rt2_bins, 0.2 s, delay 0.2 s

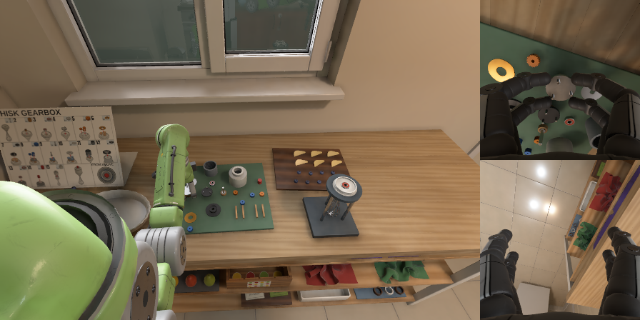R 473 -425 185, 0 0 -100, 64 77 0, 126, tips 18 -74 147, 18 74 147, -18 74 147, -18 -74 147. L 453 440 37, 0 0 -100, 67 74 0, 24, tips 19 21 130, 18 -19 130, -18 -18 130, -18 20 131. Base. Head 28 46. Camera 104 38 712, 61 33 -72, 47 -88 0

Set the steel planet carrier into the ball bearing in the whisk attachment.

0 128 128 128 128 128 128 0 128 128 128 128 128 128 128 128 128 128 128 128 128 128 131 128 128 128 236 128 128 128 128 128 128 128 128 128 128 128 128 128 128 128 128 128
